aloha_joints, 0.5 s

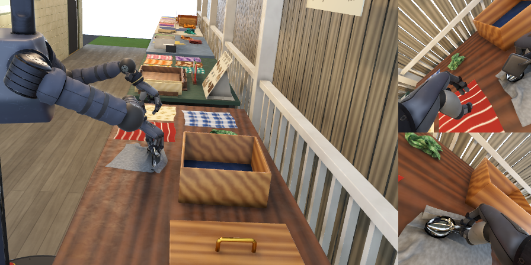R joints 64 -5 -93 77 30 -97 110, 514 94 33, 0 0 -100, 90 -44 0, 0, tips 15 43 123, 24 51 124, 6 51 124, -10 43 56, -22 42 51. L joints 26 54 -20 110 53 -73 14, 536 313 140, 0 0 -100, -96 28 0, 25, tips 15 -27 124, 24 -67 125, 6 -67 125, -10 -40 66, -22 -39 60. Torso joints 695. Base. Camera 152 -1453 686, 32 89 -33, 95 -31 8
[0.447, 0.946, -0.356, 1.925, 0.929, -1.267, 0.242, 0.27, 0.015, -0.027, 0.124, 0.024, -0.067, 0.125, 0.006, -0.067, 0.125, -0.010, -0.040, 0.066, -0.022, -0.039, 0.060, 1.120, -0.086, -1.630, 1.346, 0.528, -1.690, 1.927, 0.00, 0.015, 0.043, 0.123, 0.024, 0.051, 0.124, 0.006, 0.051, 0.124, -0.010, 0.043, 0.056, -0.022, 0.042, 0.051, 0.695, 0.000, 0.000, 0.000]

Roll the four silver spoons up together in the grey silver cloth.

[0.446, 0.946, -0.356, 1.925, 0.929, -1.267, 0.242, 0.26, 0.015, -0.027, 0.124, 0.024, -0.067, 0.125, 0.006, -0.067, 0.125, -0.010, -0.040, 0.066, -0.021, -0.039, 0.059, 1.120, -0.086, -1.630, 1.347, 0.528, -1.691, 1.927, 0.26, 0.015, 0.023, 0.124, 0.024, 0.070, 0.125, 0.006, 0.068, 0.125, -0.010, 0.041, 0.063, -0.021, 0.040, 0.056, 0.695, 0.000, 0.000, 0.000]
